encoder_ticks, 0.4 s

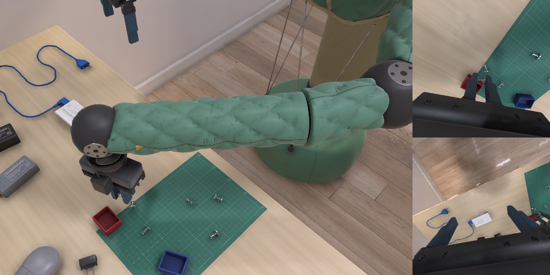R joints 97 24 -86 88 96 -97 65, 835 6 258, 0 0 -100, 0 100 0, 110. L joints 84 32 -85 63 84 -89 62, 1004 275 59, -1 0 -100, -52 86 0, 17. Torso joints 551. Camera 1084 702 744, -35 -52 -78, -82 57 0
3157,2317,1071,3044,3140,942,2782,110,3003,2412,1079,2767,3008,1037,2754,17,551

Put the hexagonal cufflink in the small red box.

3156,2317,1070,3045,3139,944,2783,110,3007,2371,1071,2673,3009,1050,2528,10,553
